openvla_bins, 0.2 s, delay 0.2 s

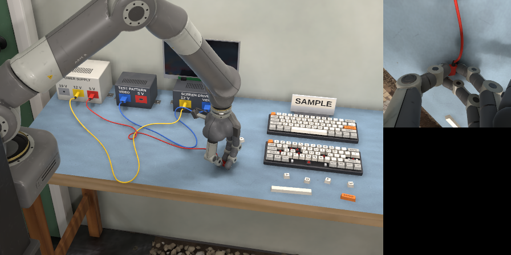R 86 100 1534, 2 81 59, 63 -46 62, 9, tips 0 -5 173, 30 121 160, 0 27 179, -30 0 174. Camera 1822, 0 -81 -58

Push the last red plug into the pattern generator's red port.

128 115 119 128 127 127 0 128 124 128 128 128 128 128 128 128 128 130 127
